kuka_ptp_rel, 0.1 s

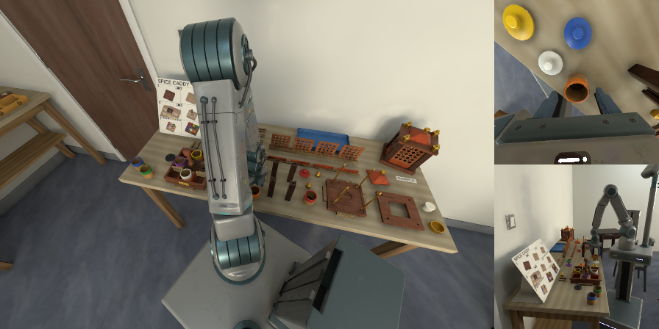R joints 43 25 -21 145 17 16 -64, 172 -254 63, -10 3 -99, -26 -96 0, 74. Torso joints 559. Base. Head -55 52. Camera -33 88 743, 36 -50 -79, -82 -58 0

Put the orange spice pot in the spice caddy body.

PTP_REL {A1 0.60, A2 0.60, A3 0.65, A4 -0.06, A5 0.35, A6 -0.57, A7 -0.31}
